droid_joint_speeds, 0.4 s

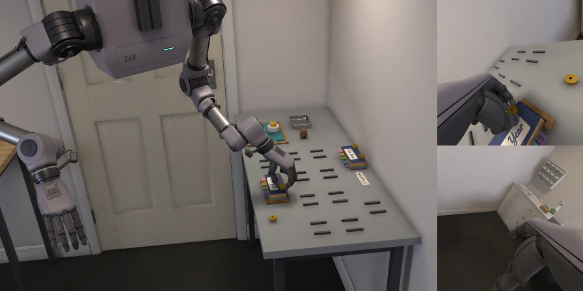R joints -49 58 135 5 -47 54, 304 -370 1028, 0 0 -100, 100 0 0, 96, tips 15 -12 123, 26 105 124, 5 106 125, -16 106 122, -40 102 103. L joints -37 4 105 -30 -43 58, 240 346 849, -1 0 -100, -79 -61 0, 15, tips 15 -31 124, 22 -62 125, 5 -60 124, -11 -40 58, -27 -38 53. Torso joints 707. Base. Camera 1332 -520 1709, -78 45 -45, 53 84 -8

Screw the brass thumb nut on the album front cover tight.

[0.00, -0.01, 0.00, 0.00, 0.00, -0.01, 0.00, 0.000, 0.000, 0.000, 0.000, 0.000, 0.000, 0.000, 0.000, 0.000, 0.000, 0.000, 0.000, 0.000, 0.000, 0.000, -0.12, 0.71, 0.22, 2.10, 0.36, -2.58, 0.99, 0.000, 0.000, 0.000, 0.000, 0.000, 0.000, 0.000, 0.000, 0.000, 0.000, 0.000, 0.000, 0.000, 0.000, 0.000, 0.000, 0.000, 0.000, 0.000]
